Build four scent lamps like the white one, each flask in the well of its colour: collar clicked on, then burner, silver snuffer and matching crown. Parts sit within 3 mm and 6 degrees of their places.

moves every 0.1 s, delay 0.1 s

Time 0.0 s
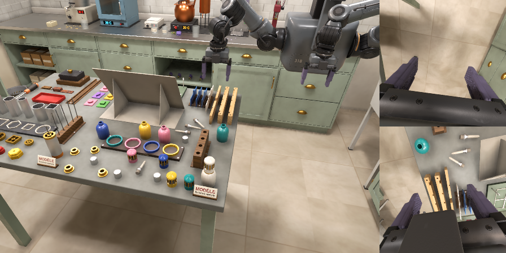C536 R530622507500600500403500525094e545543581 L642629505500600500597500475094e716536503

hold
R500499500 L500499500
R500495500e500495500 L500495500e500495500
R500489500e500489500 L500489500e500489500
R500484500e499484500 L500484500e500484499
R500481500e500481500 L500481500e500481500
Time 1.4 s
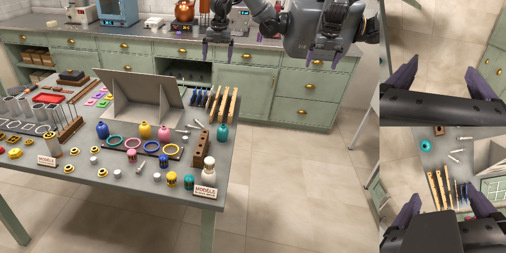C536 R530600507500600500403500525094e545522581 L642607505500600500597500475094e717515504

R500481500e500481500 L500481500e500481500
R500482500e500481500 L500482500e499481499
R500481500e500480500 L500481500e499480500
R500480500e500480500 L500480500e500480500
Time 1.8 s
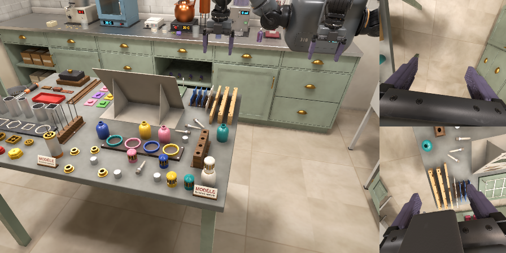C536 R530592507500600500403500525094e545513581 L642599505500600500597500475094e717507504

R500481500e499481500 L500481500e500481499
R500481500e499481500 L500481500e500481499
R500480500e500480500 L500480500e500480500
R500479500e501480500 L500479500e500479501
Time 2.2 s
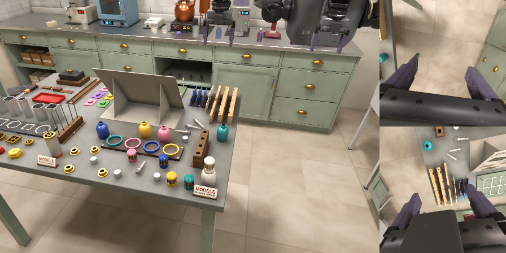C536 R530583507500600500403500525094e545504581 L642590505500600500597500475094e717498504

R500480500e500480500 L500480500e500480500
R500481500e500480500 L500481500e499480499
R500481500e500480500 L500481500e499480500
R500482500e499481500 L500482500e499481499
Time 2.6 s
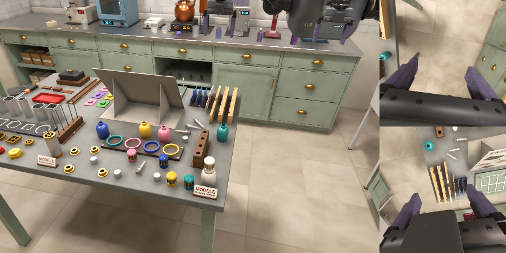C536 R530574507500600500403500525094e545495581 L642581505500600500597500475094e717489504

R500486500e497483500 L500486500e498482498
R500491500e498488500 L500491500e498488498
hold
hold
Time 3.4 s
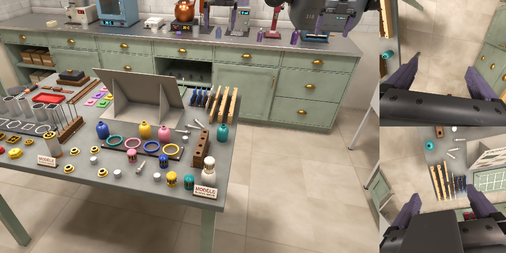C536 R530568507500600500403500525094e545488581 L642574505500600500597500475094e716481503

B501498499
B503494498
B506489496
B509485494
B511480492
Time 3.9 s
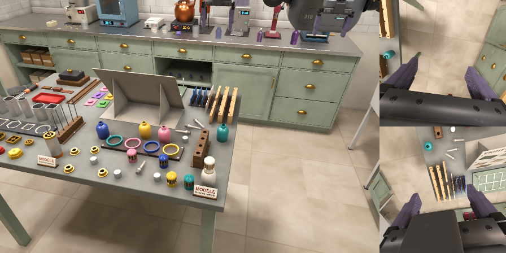C536 R527568507500600500403500526094e542488581 L639574505500600500597500474094e713481502

B513476490
B515472488
B517468487
B519464486
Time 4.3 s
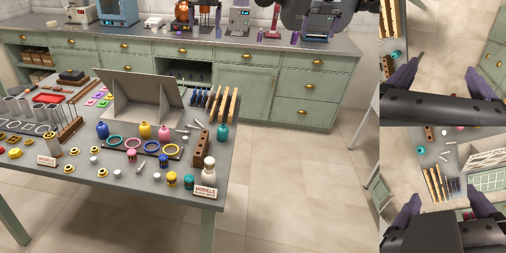C536 R513568509500600500404500529094e530488582 L625574503500600500596500472094e699481498

B522461484
B523457482
B525454481
B527451480
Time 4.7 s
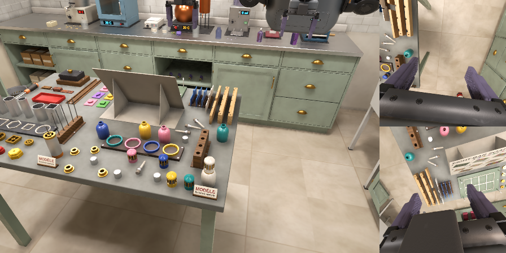C536 R490568512500600500406500533094e511488584 L602574500500600500594500467094e675481492

B528448479
B529445478
B530443477
B531441477
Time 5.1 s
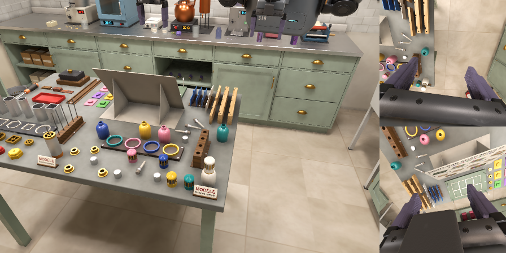C536 R460568518500600500408500539094e486488588 L571574499500600500592500461094e644481486

B532439476
B533438475
B533437474
B533437474
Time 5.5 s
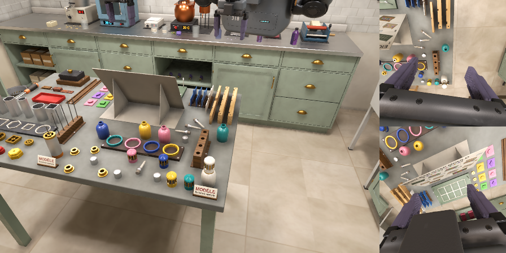C536 R426568527500600500411500546094e457488595 L535574500500600500589500454094e607481481

B534437475
B534436475
B533436474
B533437474
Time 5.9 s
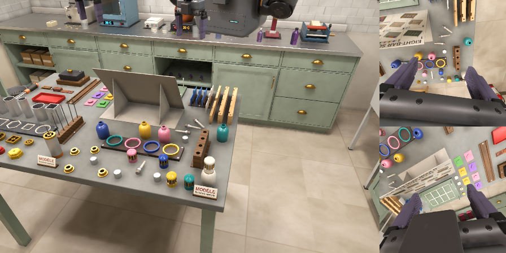C536 R390567539500600500415500553094e427488605 L497574504500600500585500447094e567481479

B533438475
B532440476
B531442476
B530443477
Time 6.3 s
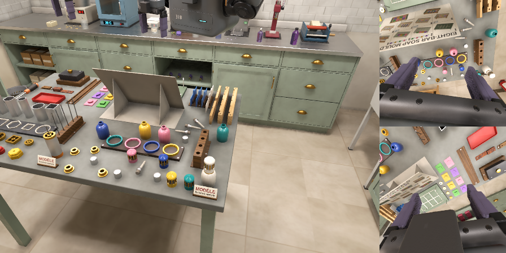C536 R357567555500600500420500560094e399488617 L460574511500600500580500440094e528481481

B529445478
B528448479
B527451480
B525454481
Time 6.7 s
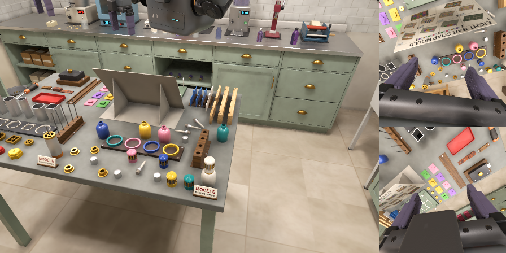C536 R329567570500600500424500565094e375488630 L429574519500600500576500435094e494481484

B523457483
B521460484
B519464485
B517468487
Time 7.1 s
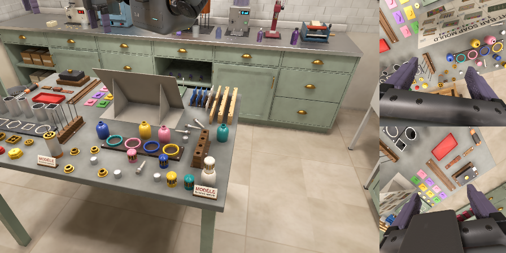C536 R307567584500600500428500569094e356488641 L404574527500600500572500431094e468481489

B515472489
B513476490
B511481492
B509485494
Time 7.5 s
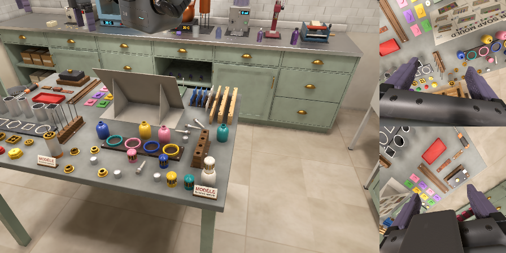C536 R293567594500600500430500572094e344488649 L388574534500600500570500428094e450481493

B506489496
B503494498
hold
hold
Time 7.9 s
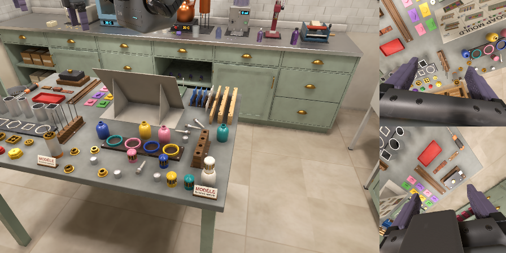C536 R287567598500600500431500573094e340488652 L381574536500600500569500427094e443481495

hold
hold
L501511497500497500479
L502525493500492500500
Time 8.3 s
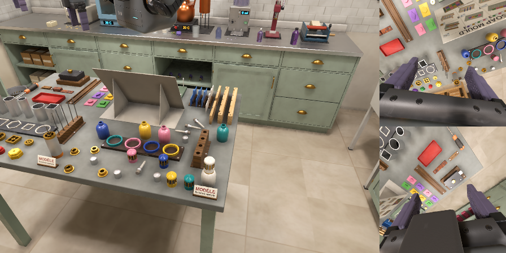C536 R288567597500600500431500573094e340488652 L382574536500600500569500427094e443481495

L504538488500485500500
L505548483500479500500
L507553477500474500500
L509554473500471500500
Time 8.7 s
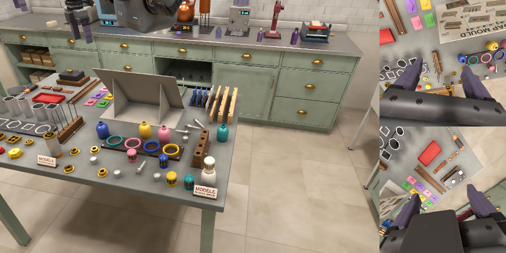C536 R288567597500600500431500573094e340488652 L383590531500600500583500444073e438489488

L510551469500471501500e496530475
L511549466500472501500e501529475
L512547463500473500500
L512547461500473500500
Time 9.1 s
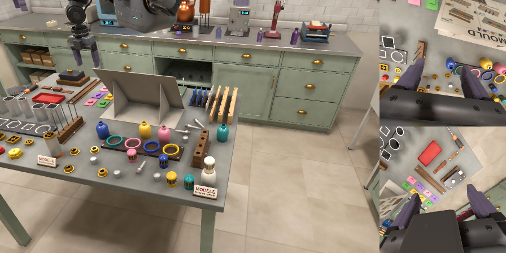C536 R288567597500600500431500573094e340488652 L387614517500600500599500485073e436503476

L511547462499473500500
L511548465499472500500e509541476
L510550468500471501500e513549475
L510552471500471500500e518558475
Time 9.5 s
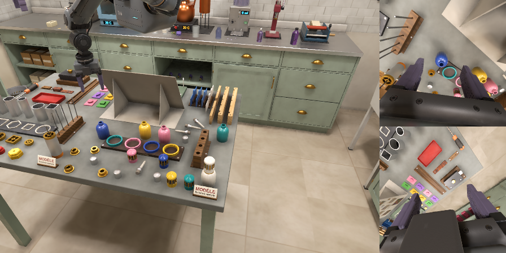C536 R288567597500600500431500573094e340488652 L393635500500600500596500528073e439520465

L508551476500473500500e519561480
L506547480500476500500e513549489
L504533486499483501500
L502520492499491501500
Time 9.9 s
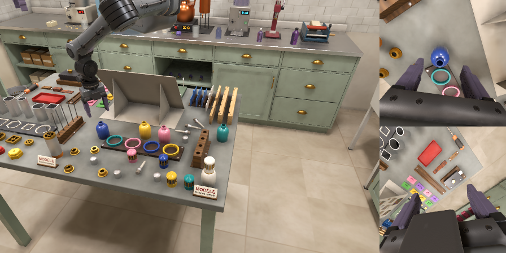C536 R288567597500600500431500573094e340488652 L396658489501600501576499565073e446545457

L501509496500496500500
hold
hold
L500500501
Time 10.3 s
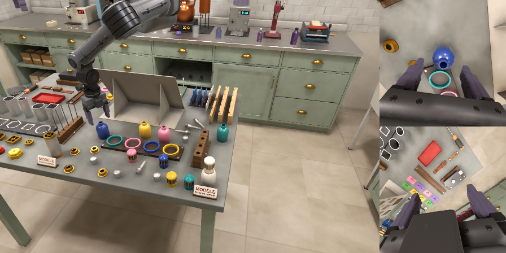C536 R288567597500600500431500573094e340488652 L397663487500600500570500572073e447549456

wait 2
L500506501e503510499
L501513501e505520499
L501520500
L500524499
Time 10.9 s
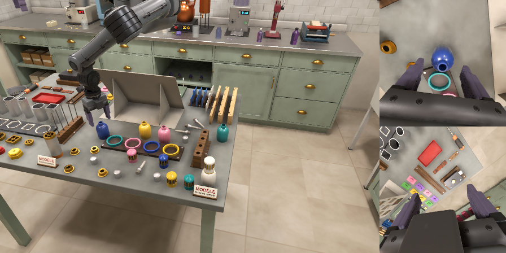C536 R288568597500600500431500573094e340488652 L397666487500600501570499571073e448553456

L500523500
L500519500499500500476
L500513500
L500507500
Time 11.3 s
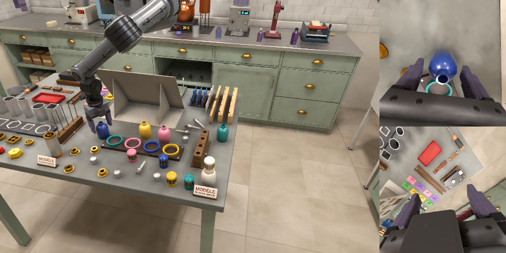C536 R288567597500600500431500573094e340488652 L397676487500600500570500572073e446560457

hold
hold
hold
hold
L500500500500500501494
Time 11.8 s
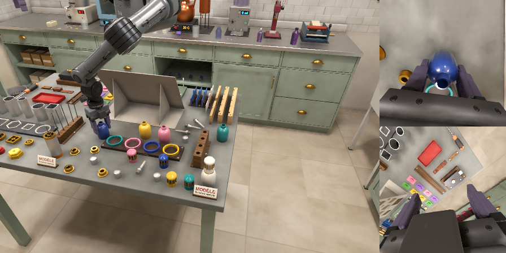C536 R288567597500600500431500573094e340488652 L397678487500600500570500572054e446561458

hold
hold
L500496500
L500490500501500500500
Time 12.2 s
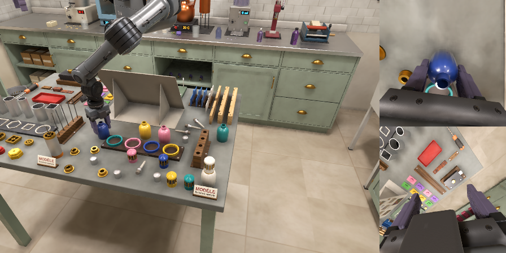C536 R288567597500600500431500573094e340488652 L397678487500600500570501571054e446561458

L501479499
L503469498500499500500
L514462494500496499500
L527459488500492499500
